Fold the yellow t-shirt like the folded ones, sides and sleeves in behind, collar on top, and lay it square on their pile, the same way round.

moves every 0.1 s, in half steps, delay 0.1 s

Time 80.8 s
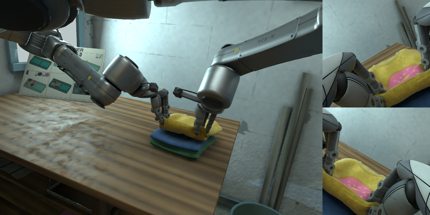C517 R530563407493595531534473590002t516536634i526552635m507555636r489552632e560476303 L502563420528595515453527416000t517460635i527445636m505442636r489448632e397506432

R490512485t505539482 L490512487t505462481
R490512485t505539482 L490514485t505462481
R490514485t505539482 L492514485t505462481
R492514485t505539482 L492512485t505462481e504504497
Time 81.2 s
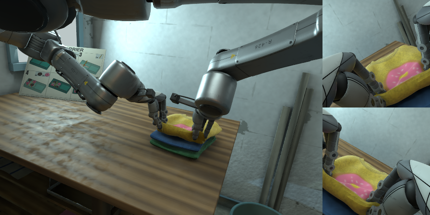C517 R528566404493595531534473590002t516536634i526552635m507555636r489552632e560478302 L500566418528595515453527416000t517460635i527445636m505442636r489448632e397508431

R493510489t505539482 L491510487t505462481
R493508491t505539482 L493508491t505462481
R495506493t505539482 Lt505462481
Rt505539482 Lt505462481
